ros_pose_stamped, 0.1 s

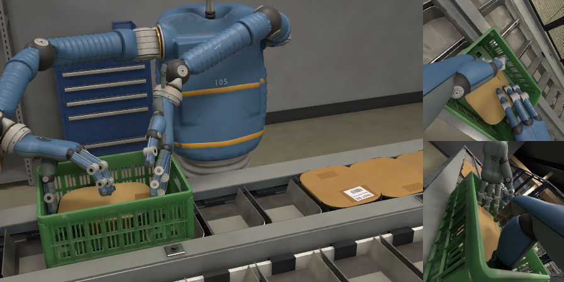R 728 -634 164, 34 25 -91, 31 88 36, 153, tips 25 -16 196, 37 162 200, 7 163 200, -22 164 194. L 705 -504 252, 11 -92 -37, -54 -37 76, 61, tips 113 -139 138, 56 -214 170, 11 -239 170, -38 -225 161. Camera 2084 -663 876, -88 27 -39, 31 95 -3
right_pose: {position: {x: 0.7282, y: -0.6342, z: 0.1642}, orientation: {x: 0.185, y: 0.959, z: 0.157, w: 0.148}}
right_gripper: {position: 0.1529}
right_thumb: {thumb_x: 0.0246, thumb_y: -0.0160, thumb_z: 0.1957}
right_index: {index_x: 0.0370, index_y: 0.1625, index_z: 0.1998}
right_middle: {middle_x: 0.0070, middle_y: 0.1632, middle_z: 0.1995}
right_ring: {ring_x: -0.0221, ring_y: 0.1635, ring_z: 0.1937}
left_pose: {position: {x: 0.7048, y: -0.5037, z: 0.2519}, orientation: {x: 0.801, y: -0.205, z: 0.205, w: 0.524}}
left_gripper: {position: 0.0609}
left_thumb: {thumb_x: 0.1131, thumb_y: -0.1394, thumb_z: 0.1379}
left_index: {index_x: 0.0564, index_y: -0.2137, index_z: 0.1704}
left_middle: {middle_x: 0.0107, middle_y: -0.2386, middle_z: 0.1697}
left_ring: {ring_x: -0.0378, ring_y: -0.2254, ring_z: 0.1614}

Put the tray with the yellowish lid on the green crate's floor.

right_pose: {position: {x: 0.7287, y: -0.6317, z: 0.1637}, orientation: {x: 0.186, y: 0.957, z: 0.166, w: 0.148}}
right_gripper: {position: 0.1362}
right_thumb: {thumb_x: 0.0303, thumb_y: -0.0048, thumb_z: 0.1987}
right_index: {index_x: 0.0371, index_y: 0.1627, index_z: 0.1997}
right_middle: {middle_x: 0.0069, middle_y: 0.1624, middle_z: 0.1996}
right_ring: {ring_x: -0.0221, ring_y: 0.1634, ring_z: 0.1937}
left_pose: {position: {x: 0.7011, y: -0.5032, z: 0.2511}, orientation: {x: 0.793, y: -0.208, z: 0.199, w: 0.537}}
left_gripper: {position: 0.0450}
left_thumb: {thumb_x: 0.1128, thumb_y: -0.1399, thumb_z: 0.1380}
left_index: {index_x: 0.0571, index_y: -0.2185, index_z: 0.1647}
left_middle: {middle_x: 0.0077, middle_y: -0.2256, middle_z: 0.1807}
left_ring: {ring_x: -0.0378, ring_y: -0.2252, ring_z: 0.1614}
